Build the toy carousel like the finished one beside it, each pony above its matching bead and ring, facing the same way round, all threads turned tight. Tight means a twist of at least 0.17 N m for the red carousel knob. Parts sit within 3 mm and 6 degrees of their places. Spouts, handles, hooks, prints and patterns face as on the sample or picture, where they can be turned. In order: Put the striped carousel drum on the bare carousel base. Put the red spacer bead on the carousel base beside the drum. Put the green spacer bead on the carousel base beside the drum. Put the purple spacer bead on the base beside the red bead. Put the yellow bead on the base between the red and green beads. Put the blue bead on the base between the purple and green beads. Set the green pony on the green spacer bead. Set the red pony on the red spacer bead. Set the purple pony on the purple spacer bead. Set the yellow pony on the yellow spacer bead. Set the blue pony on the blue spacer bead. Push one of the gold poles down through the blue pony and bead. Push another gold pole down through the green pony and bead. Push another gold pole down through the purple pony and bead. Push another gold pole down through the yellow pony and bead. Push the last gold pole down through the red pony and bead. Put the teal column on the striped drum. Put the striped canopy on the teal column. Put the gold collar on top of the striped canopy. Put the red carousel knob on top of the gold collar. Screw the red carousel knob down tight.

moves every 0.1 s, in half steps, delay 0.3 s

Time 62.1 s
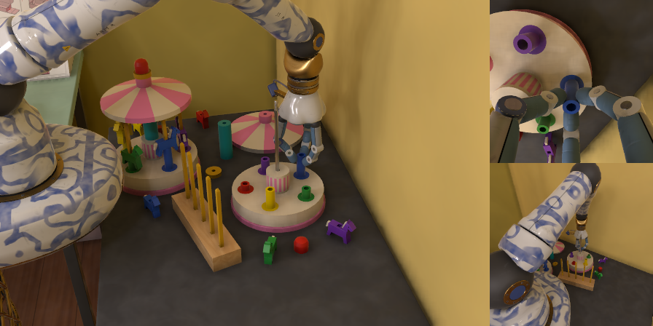C533 R522667513499600498599501510014t500485646i513507647m486508646e472557472

Rt500498500i502501500m498501500
Rt500498500i502501500m498502500
Rt500494500i505503500m495503500
Rt500494500i505503500
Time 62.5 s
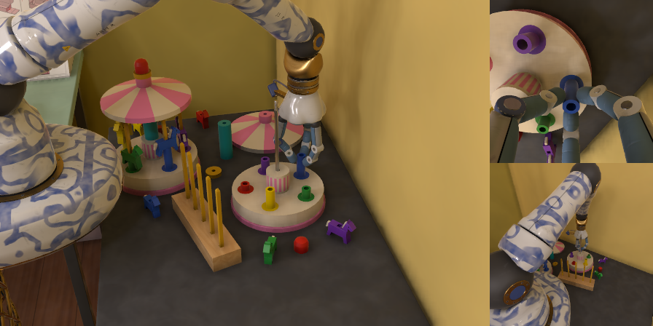C533 R522667513499600498599501510017t500484647i514508647m485508647e472557472

hold
hold
hold
hold
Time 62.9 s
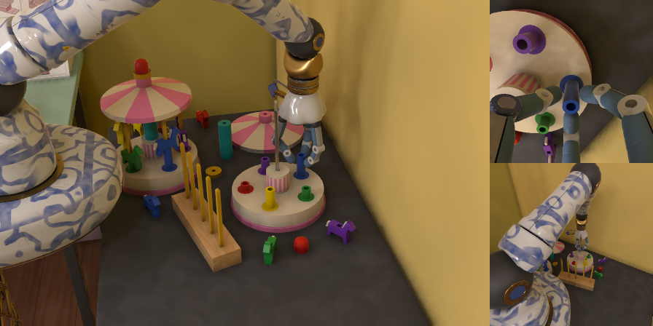C533 R522667513499600498599501510027t500478647i519510647m481511647e472557472

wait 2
R500484500
R500466500t500498500i502502500m498501500
R500450500t500494500i506504500m494503500
R500436500t500494500
